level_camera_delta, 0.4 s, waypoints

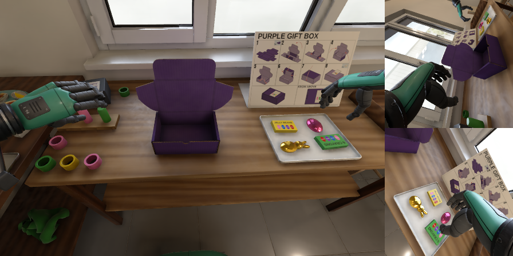R 434 331 365, 15 99 -4, -50 11 86, 56, tips 15 11 124, 21 82 125, 4 82 125, -13 83 122, -28 85 109. L -257 293 314, 15 68 72, -84 47 -27, 55, tips 15 -12 124, 21 -82 126, 4 -82 126, -13 -83 121, -27 -85 109. Base. Head -3 40. Camera 502, 1 75 66, 100 -1 0

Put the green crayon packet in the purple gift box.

R597499504509546516501i500500500r500500500l500499500 L503496499501501499501t500501501i500500500m500500500r500500500l500500500 B500500500
